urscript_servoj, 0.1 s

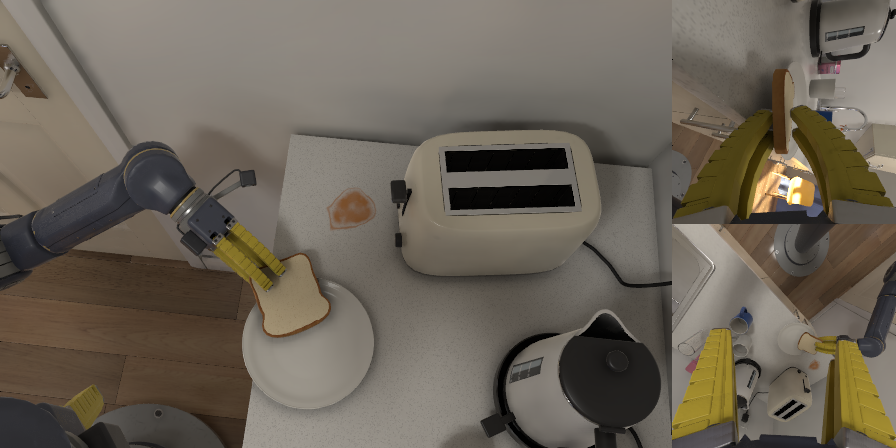R joints 117 34 -67 124 -98 135 -129, 339 -137 430, 0 0 -100, 0 100 0, 110. L joints 18 18 -14 109 -130 85 20, 563 58 34, 28 -89 -36, 11 -35 93, 18. Camera 492 -231 988, 20 30 -93, 83 -56 -1
servoj([2.0465, 0.5919, -1.1642, 2.1583, -1.7131, 2.3481, -2.2540]) # right
rq_move(0) # right
servoj([0.3177, 0.3186, -0.2398, 1.8948, -2.2605, 1.4823, 0.3507]) # left
rq_move(213) # left

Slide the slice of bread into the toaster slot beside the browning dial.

rq_move(236) # left
